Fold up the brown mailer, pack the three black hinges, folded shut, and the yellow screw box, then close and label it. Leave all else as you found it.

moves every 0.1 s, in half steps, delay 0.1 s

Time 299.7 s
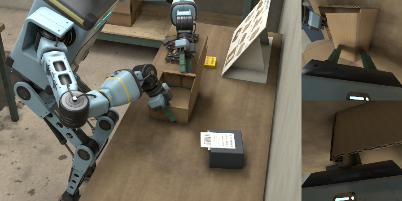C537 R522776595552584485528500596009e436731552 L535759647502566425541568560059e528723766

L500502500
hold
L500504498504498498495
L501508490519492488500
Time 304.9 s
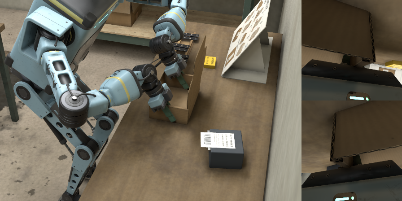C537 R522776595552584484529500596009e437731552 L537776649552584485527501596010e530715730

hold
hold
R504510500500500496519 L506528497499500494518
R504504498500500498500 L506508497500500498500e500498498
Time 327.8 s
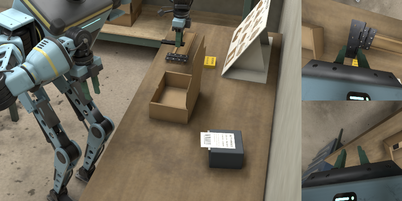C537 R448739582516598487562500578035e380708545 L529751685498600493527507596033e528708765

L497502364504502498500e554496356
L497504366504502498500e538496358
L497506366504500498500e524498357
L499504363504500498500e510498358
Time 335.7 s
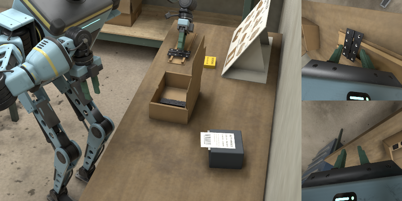C537 R448739582517598487562500578035e380708545 L533773720484579441520562576053e488705802

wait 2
L500504496
L499502492
L496502484
L494500478
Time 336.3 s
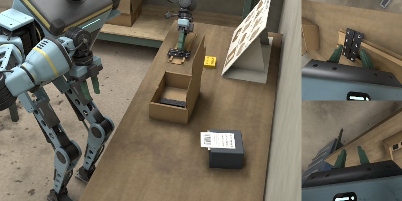C537 R448739582516598487562500578035e380708545 L533773720485579441520561577054e489705802

L494492482
L497482488
L499476490
L497474488500500500500
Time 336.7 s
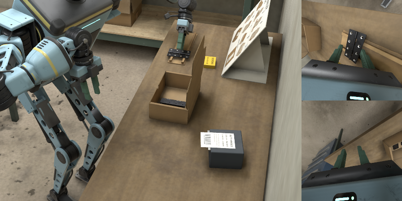C537 R448739582516598487562500578035e380708545 L532771716484579441520561576054e489705802

L496478482510502497500e508506497
L494484477522502494500
L491492469531500493500
L490500465535500492500
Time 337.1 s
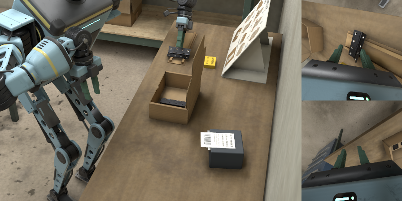C537 R448739582516598487562500578035e380708545 L531767713486584447522555581054e492706801

L490512461535500490500
L492522461535500490500
L493528467535500490500
L494528478537500490497
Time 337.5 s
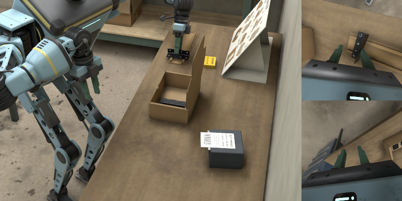C537 R448739582516598487562500578035e380708545 L529769705492595471525530592054e505709792

L504510516545500488497
L513488549549500487500
L512484541533500491500
L504494516
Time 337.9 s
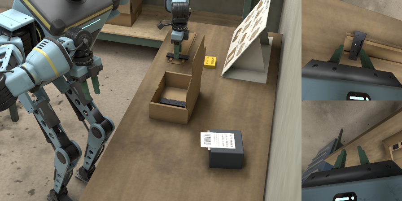C537 R449739582516598487562500578035e380708545 L530771707501600503526497597051e516714782

hold
hold
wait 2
L498500502
hold
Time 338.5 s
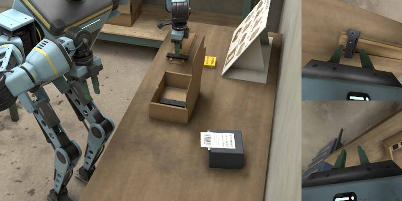C537 R448739582516598487562500578035e380708545 L530770709502600508526491596051e517714781

hold
hold
L498516498490500503500
L496532496482502504500
L498534498488502503500
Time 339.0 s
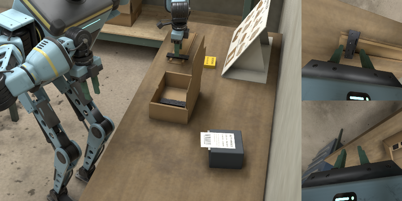C537 R448739582516598487562500578035e380708545 L530771709501600506526494596051e516714782

L498526500
L500514498498500500500
hold
hold
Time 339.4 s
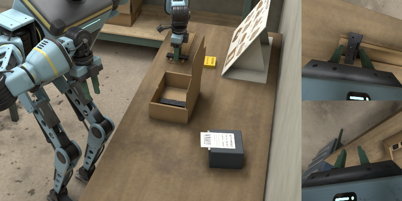C537 R448739582516598487562500578035e380708545 L530777709500600500527500596051e514714784

L500500500500500500471
hold
hold
hold
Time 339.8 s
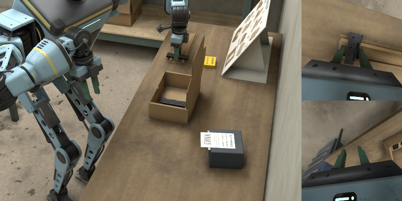C537 R448739582516598487562500578035e380708545 L530777709500600500527500596036e514714784

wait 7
L502498500
hold
hold
L500500500
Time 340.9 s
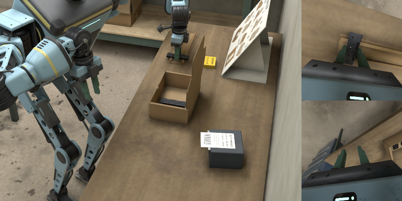C537 R448739582516598487562500578035e380708545 L530777709500600500527500596033e514714784

L500494500
L498460496
L496422484498500500500
L490408459494500503500
L483412431490502503500e540492456
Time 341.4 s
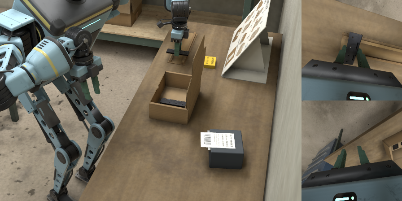C537 R448739582516598487562500578035e380708545 L530768707500600499526501596033e515713784

L483428411490502503500
L486446397492500503500
L493470388496500502500
L501486383502502498500
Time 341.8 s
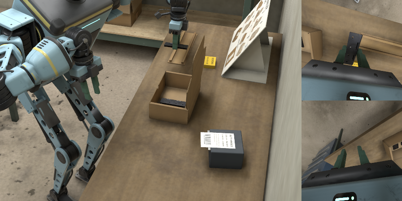C537 R448739582516598487562500578035e380708545 L526752689498600493527508596033e525712769

L502498381504502498500e547502369
L502504381504502498500
L504504381504500498500
L505504383506500497500
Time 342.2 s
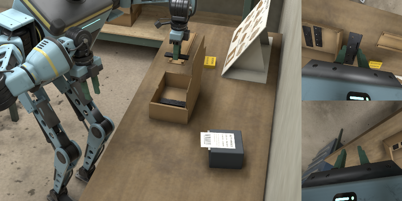C537 R448739582516598487562500578035e380708545 L526751661498600496529505596033e536713734

L507502383506502497500
L505502389504502498500
L503502431
L502502478500500498500
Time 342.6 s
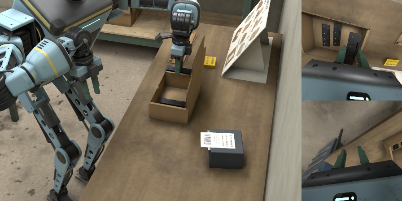C537 R448739582516598487562500578035e380708545 L526752636499600500529500596033e535713711

hold
hold
hold
hold
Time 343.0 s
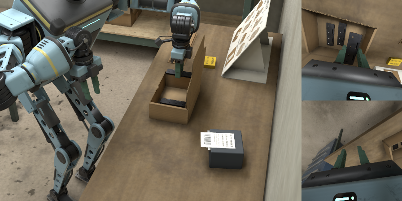C537 R449739582516598487562500578035e380708545 L527752636500600500529500596033e535713711

L504542500e500512504
L508586497
L506606497
L502598500
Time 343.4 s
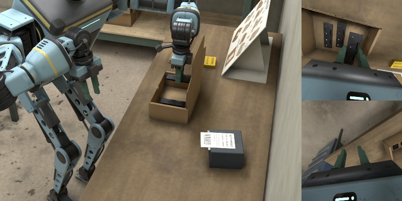C537 R448739582516598487562500578035e380708545 L528761635500600500529500596033e535716711

L498576500
L498550500500500500511
L500524500
hold
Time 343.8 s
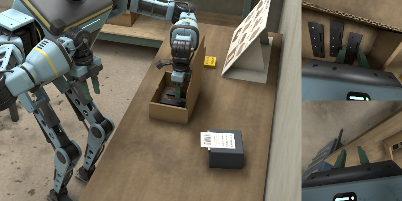C537 R448739582516598487562500578035e380708545 L528778635500600500529500596038e534725712

hold
L500502500
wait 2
L500460500e504474500
L500416500
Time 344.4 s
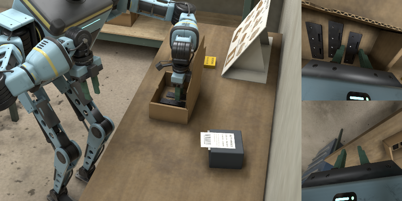C537 R448739582516598487562500578035e380708545 L528778635500600500529500596044e534726712

L498394500
L495402507500500498540
L497416532499498492540
L499438566496496484540
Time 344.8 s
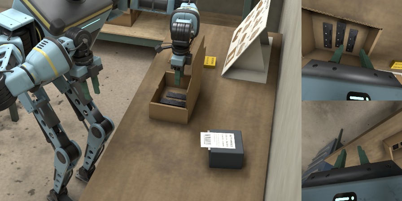C537 R448739582516598487562500578035e380708545 L527757636501600499529500596056e535716712

L499466597496496478538e507476592
L499488615495494474500e503484616
L502498622493494473500
L504504622495494472500
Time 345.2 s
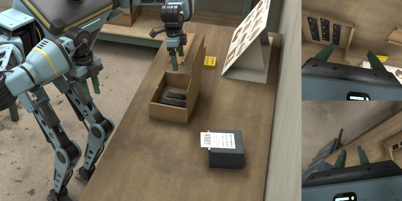C537 R448740582516598487562500578035e380709545 L527751661521598495525500597101e536711737

L523506610493494473500
L542520598495494474500
L560532580496496478500
L569538566496496480500e456506587
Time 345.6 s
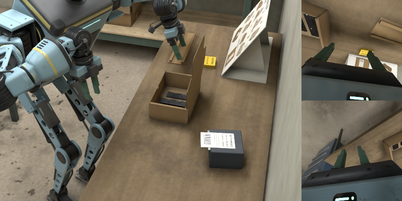C537 R448739582517598487562500578035e380709545 L536754683540591492521500598101e529713762

L572542561496496480500e454502581
L570544561496498482500
L570544561496498482500
L566540558496496482500
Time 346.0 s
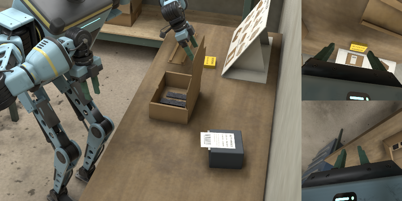C537 R448739582516598487562500578035e380708545 L549762694551586490519500598101e521713775

L540524536499498488500
L513508511
hold
hold
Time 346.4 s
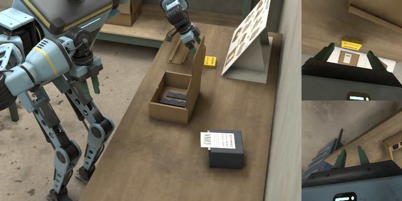C537 R448739582516598487562500578035e380708545 L557767700557582490518500598101e516713782

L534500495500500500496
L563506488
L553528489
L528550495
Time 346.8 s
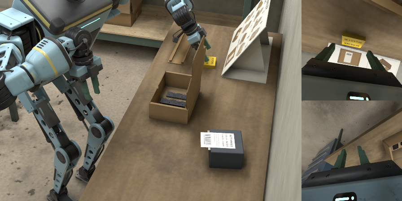C537 R448739582516598487562500578035e380708545 L565768699557582490517500598097e518714780

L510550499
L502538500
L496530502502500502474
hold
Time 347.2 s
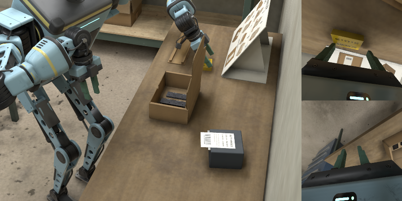C537 R448739582517598487562500578035e380708545 L567774698558580488517502598097e519716778

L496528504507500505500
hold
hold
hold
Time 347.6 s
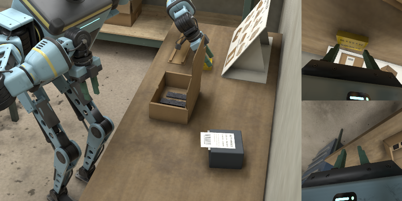C537 R448739581517598487562500578035e380708545 L567774696558580485518505598073e519716778

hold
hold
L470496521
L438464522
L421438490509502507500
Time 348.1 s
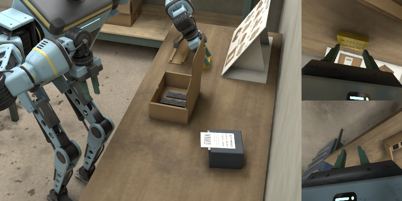C537 R449739582516598487562500578035e380708545 L561771699556582488517502598071e517715781

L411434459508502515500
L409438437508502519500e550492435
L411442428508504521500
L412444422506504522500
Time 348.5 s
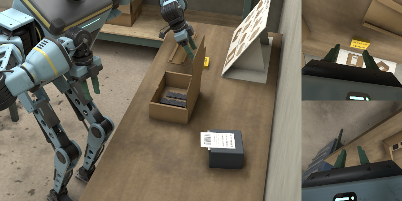C537 R448739582516598487562500578035e380708545 L544759689547588491519500598071e522714774

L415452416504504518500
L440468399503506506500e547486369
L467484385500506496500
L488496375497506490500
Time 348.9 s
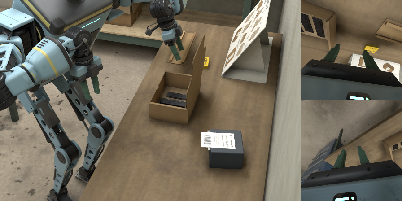C537 R448739582516598487562500578035e380708545 L529750666540591491523500597071e535711742

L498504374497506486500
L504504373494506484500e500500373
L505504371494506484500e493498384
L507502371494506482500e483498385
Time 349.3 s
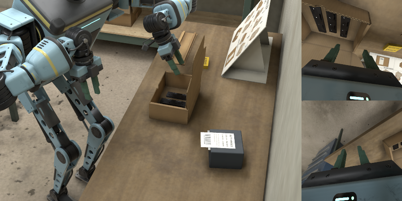C537 R448739582516598487562500578035e380708545 L529751638549586487527500596071e536712714

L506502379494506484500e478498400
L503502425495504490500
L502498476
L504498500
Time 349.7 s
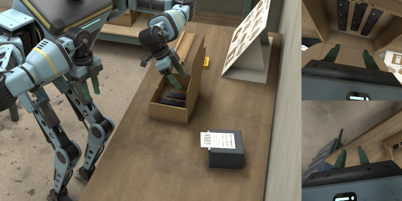C537 R448739581516598487562500578035e380708545 L529752621555582484529500596071e532712700

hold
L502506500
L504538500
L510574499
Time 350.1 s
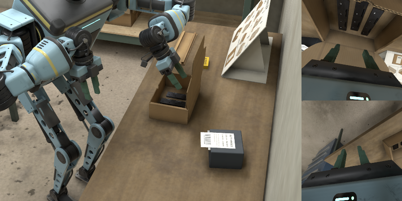C537 R448739582517598487562500578035e380708545 L529753621555582483529500596071e533712700

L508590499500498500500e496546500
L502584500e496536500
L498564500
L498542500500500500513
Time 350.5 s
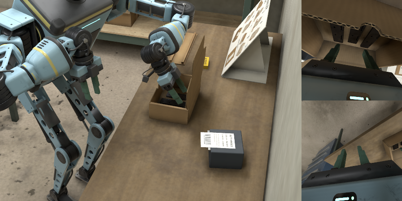C537 R448739582516598487562500578035e380708545 L531772621555582484528500596071e532722701

L500520500
hold
hold
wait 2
L500456500
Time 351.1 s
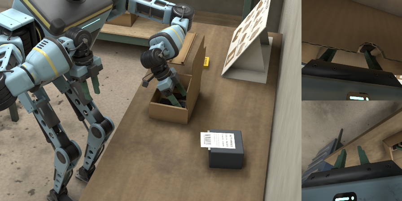C537 R448739582516598487562500578035e380708545 L531775621555582484528500596084e532723701

L500414500
L496398504e506446501
L494406517502500504517e507446509
L497434555503498512500e514464545
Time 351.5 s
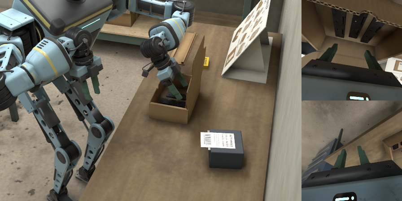C537 R448739582517598487562500578035e380708545 L530757622555582483528500596084e533713702

L501466594506498522500
L504488618507496527500
L504498626507496529500
L503502628509496529500
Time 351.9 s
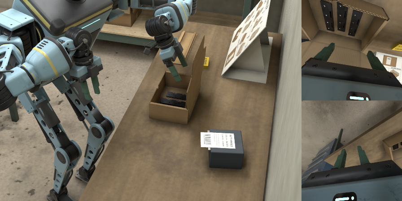C537 R448739582517598487562500578035e380708545 L530750639544589487527501596101e536712717

L503500628509496529500e492498627
L503500628509494529500e483494628
L502500626507494529500e470496626
L502500626507496531500e458494627
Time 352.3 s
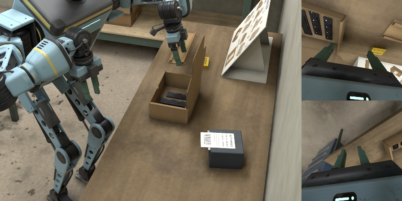C537 R448739582517598487562500578035e380709545 L531750667524597493524501597101e535712744

L508504624509496529500
L528518604508494523500
L552534577506494518500
L571546545503496510500
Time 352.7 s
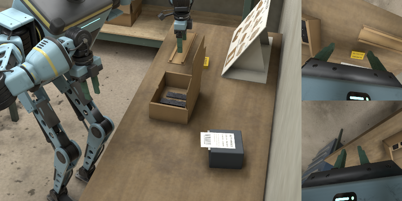C537 R448739582516598487562500578035e380708545 L534751692504600499521500598101e526711768

L581554522500496502500
L584556512500496500500
L579552508502496498500
L551532503
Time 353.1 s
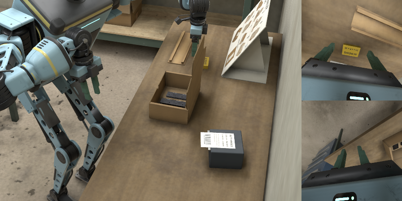C537 R448739582517598487562500578035e380708545 L553764699499600500517500598101e524715770

L518512500500498498500
hold
hold
hold
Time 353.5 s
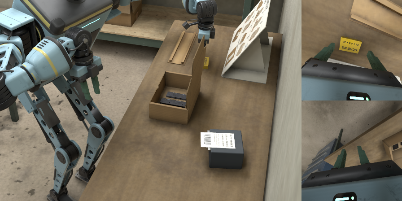C537 R448739582517598487562500578035e380708545 L557766700500600500516500599101e525715770

hold
L505532493500500500496
L511562489
L507562491
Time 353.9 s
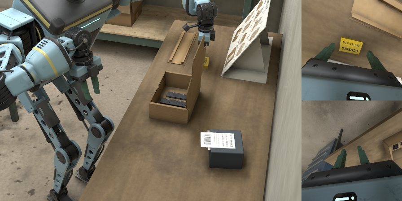C537 R448739582517598487562500578035e380708545 L558771699500600500516500599097e525716769

L504542498
L500520500
L500506500
hold
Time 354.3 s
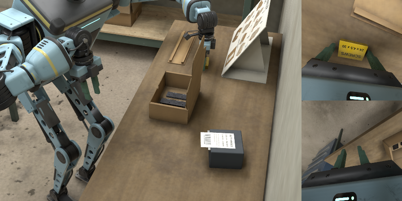C537 R448739582516598487562500578035e380708545 L558779698500600500516500599097e526719768

L500500500500500500472
hold
hold
hold
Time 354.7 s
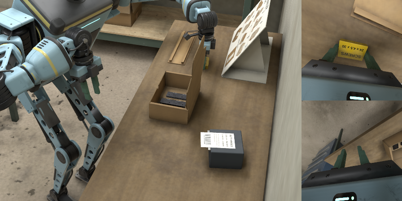C537 R448739582516598487562500578035e380708545 L559779698500600500516500599074e525719768

hold
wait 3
L488456501e497480510
L470414501500502500500
L441402496
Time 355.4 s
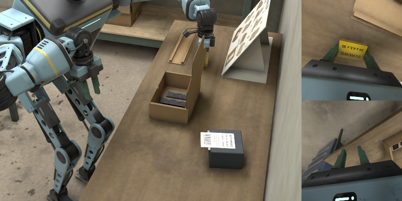C537 R449739582516598487562500578035e380708545 L557773698500600500516500599074e525717768

L414414488500504500500
L402424480500506502500
L402434465500506502500
L424456427500506502500
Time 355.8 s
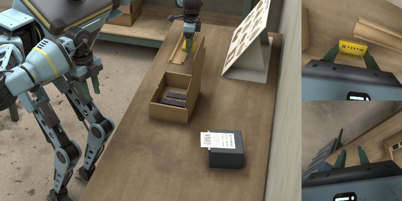C537 R448739582516598487562500578035e380708545 L536753694501600499520500598074e525712769

L453478392500506502500e552498392
L475494372e552500372
L485500369500504500500e539500369
L485504369500504498500e527502367
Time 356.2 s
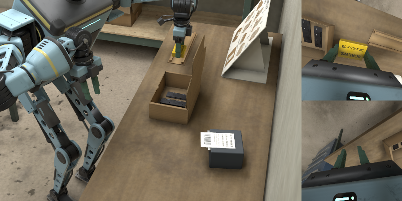C537 R449739582516598487562500578035e380708545 L529750672499600500523500597074e533712751

L487504369498504498500e515500368
L487506369498504500500e503502369
L489502368498504500500e491498370
L489502368500506498500e482494375
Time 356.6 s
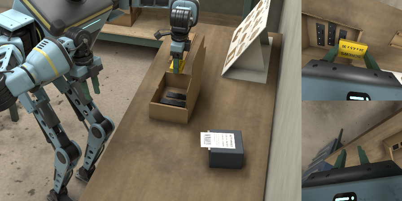C537 R449739582516598487562500578035e380708545 L525751640499600500526500596074e536712715

L490504376e472496380
L492502422498502500500e479500428
Le494498480
hold
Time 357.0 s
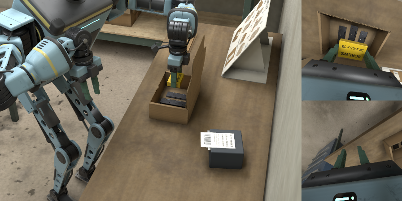C537 R448739581516598487562500578035e380708545 L523751623500600501528500596074e532711699

L502500502
L502506498
L502542498
L504578502500502500500
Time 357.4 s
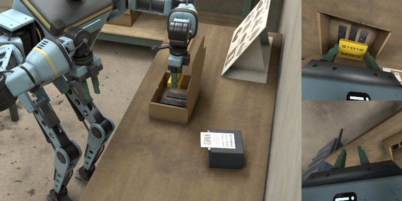C537 R448739582517598487562500578035e380708545 L524753623500600500529500596074e532711699

L504598504
L502594502
L498572500e496530502
L498546500500500498511
